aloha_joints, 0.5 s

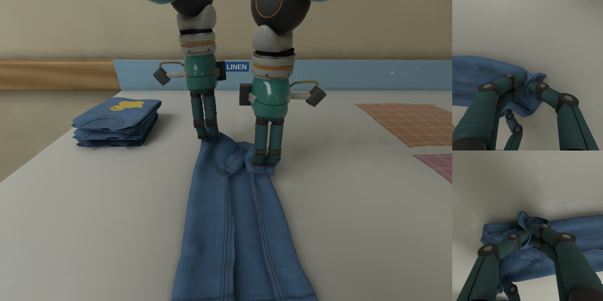R joints 106 29 -118 75 -63 52 55, 508 -66 832, 0 0 -100, -100 1 0, 0, tips 0 -7 143, 12 7 145, -12 8 145. L joints 93 21 -91 46 -73 74 40, 564 33 852, -7 -8 -99, 100 -1 -7, 0, tips 0 8 143, 12 -9 145, -12 -9 145. Torso joints 483. Base. Head 0 34. Camera 197 0 1057, 83 0 -56, 0 -100 0
[1.619, 0.370, -1.596, 0.809, -1.276, 1.283, 0.704, 0.00, 0.000, 0.008, 0.143, 0.012, -0.009, 0.145, -0.012, -0.009, 0.145, 1.846, 0.502, -2.068, 1.312, -1.106, 0.913, 0.968, 0.00, 0.000, -0.007, 0.143, 0.012, 0.007, 0.145, -0.012, 0.008, 0.145, 0.483, 0.000, 0.000, 0.000, 0.001, 0.599]

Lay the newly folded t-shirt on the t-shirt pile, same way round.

[1.619, 0.369, -1.596, 0.808, -1.276, 1.283, 0.704, 0.00, 0.000, 0.001, 0.140, 0.012, -0.003, 0.143, -0.012, -0.004, 0.143, 1.826, 0.489, -2.050, 1.290, -1.100, 0.896, 0.958, 0.00, 0.000, 0.002, 0.139, 0.012, 0.001, 0.143, -0.012, 0.002, 0.143, 0.483, 0.000, 0.000, 0.000, 0.001, 0.597]
